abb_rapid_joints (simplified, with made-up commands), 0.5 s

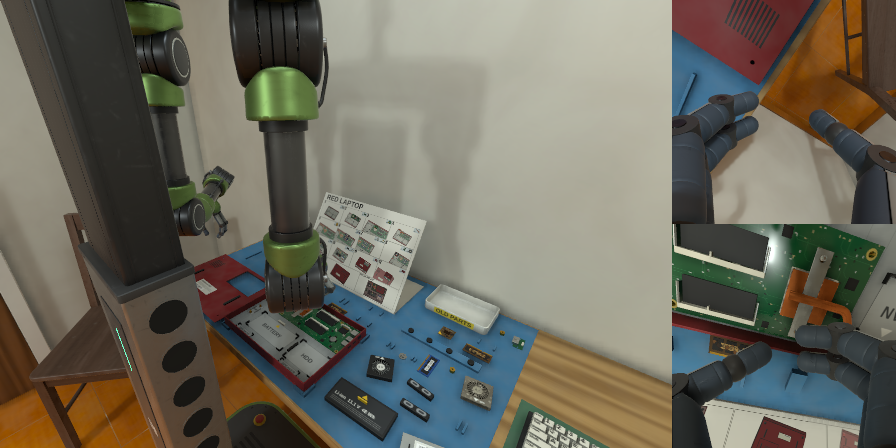R joints -52 -13 101 -35 -108 -65, 287 -52 57, -1 0 -100, -36 93 1, 18, tips 0 -18 129, 12 17 131, -12 17 131. L joints 43 -12 109 -39 -87 -105, 265 489 108, 0 0 -100, -50 87 0, 42, tips 0 30 146, 12 -29 146, -12 -29 147. Torso joints 762. Base. Camera -245 -623 652, 68 61 -41, 67 -74 0
T_ROB_R: MoveAbsJ [-52.0,-12.6,101.1,-35.0,-108.1,-64.7], v10, fine, tool0;
T_ROB_R: g_MoveTo 17.6;
T_ROB_R: Set_thumb [0.0,-17.8,129.5];
T_ROB_R: Set_index [11.5,16.8,130.8];
T_ROB_R: Set_middle [-11.5,17.0,131.0];
T_ROB_L: MoveAbsJ [43.2,-12.3,109.3,-38.7,-87.0,-104.7], v10, fine, tool0;
T_ROB_L: g_MoveTo 42.0;
T_ROB_L: Set_thumb [0.0,30.2,145.5];
T_ROB_L: Set_index [11.5,-29.0,146.5];
T_ROB_L: Set_middle [-11.5,-28.9,146.6];
Set_torso [761.9];
Set_base [0.0,0.0,0.0];

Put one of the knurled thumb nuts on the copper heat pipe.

T_ROB_R: MoveAbsJ [-21.9,-17.1,104.0,-35.1,-106.9,-63.3], v300, fine, tool0;
T_ROB_R: g_MoveTo 17.8;
T_ROB_R: Set_thumb [0.0,-17.9,129.4];
T_ROB_R: Set_index [11.5,17.0,130.8];
T_ROB_R: Set_middle [-11.5,17.2,130.9];
T_ROB_L: g_MoveTo 42.1;
T_ROB_L: Set_thumb [0.0,30.5,145.4];
T_ROB_L: Set_index [11.5,-29.6,146.6];
T_ROB_L: Set_middle [-11.5,-29.5,146.7];
Set_base [0.0,-0.1,0.0];
